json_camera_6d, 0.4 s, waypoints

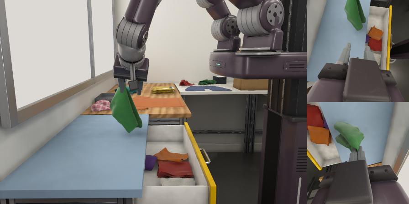R -131 -75 1071, -23 96 14, -97 -21 -11, 6. L -70 -43 810, -9 55 83, 99 12 2, 44. Base. Camera 1136, -1 -98 -19
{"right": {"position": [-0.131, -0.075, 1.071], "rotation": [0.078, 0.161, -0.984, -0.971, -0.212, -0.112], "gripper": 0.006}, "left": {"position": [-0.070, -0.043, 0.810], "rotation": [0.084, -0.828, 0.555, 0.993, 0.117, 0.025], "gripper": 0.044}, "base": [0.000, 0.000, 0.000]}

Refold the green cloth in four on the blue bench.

{"right": {"position": [-0.201, 0.034, 1.109], "rotation": [0.077, 0.161, -0.984, -0.969, -0.220, -0.111], "gripper": 0.000}, "left": {"position": [-0.070, -0.043, 0.810], "rotation": [0.084, -0.828, 0.554, 0.993, 0.117, 0.024], "gripper": 0.044}, "base": [0.000, 0.000, 0.000]}
